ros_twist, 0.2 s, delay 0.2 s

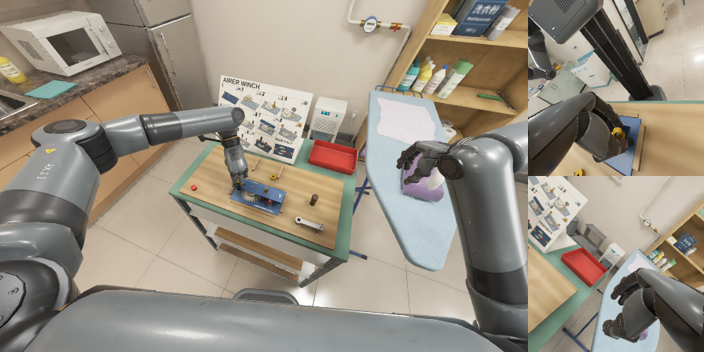R 461 -367 233, 0 1 -100, 99 -17 0, 38, tips 17 19 124, 26 74 125, 6 74 125, -13 40 67. L 511 139 76, 1 0 -100, 89 46 1, 18, tips 18 -28 124, 25 -62 125, 6 -62 124, -14 -43 56. Camera 125 5 614, 61 5 -79, 8 -100 0

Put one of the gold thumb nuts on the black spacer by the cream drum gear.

right_twist: {linear: {x: 0.000, y: 0.000, z: 0.000}, angular: {x: 0.00, y: 0.00, z: 0.00}}
right_gripper: {position: 0.038}
right_thumb: {thumb_x: 0.000, thumb_y: 0.000, thumb_z: 0.000}
right_index: {index_x: 0.000, index_y: 0.000, index_z: 0.000}
right_middle: {middle_x: 0.000, middle_y: 0.000, middle_z: 0.000}
right_ring: {ring_x: 0.000, ring_y: 0.000, ring_z: 0.000}
left_twist: {linear: {x: 0.004, y: -0.002, z: 0.004}, angular: {x: 0.02, y: 0.00, z: -1.78}}
left_gripper: {position: 0.003}
left_thumb: {thumb_x: 0.000, thumb_y: 0.000, thumb_z: 0.000}
left_index: {index_x: 0.000, index_y: 0.000, index_z: 0.000}
left_middle: {middle_x: 0.000, middle_y: 0.000, middle_z: 0.000}
left_ring: {ring_x: 0.000, ring_y: 0.000, ring_z: 0.000}
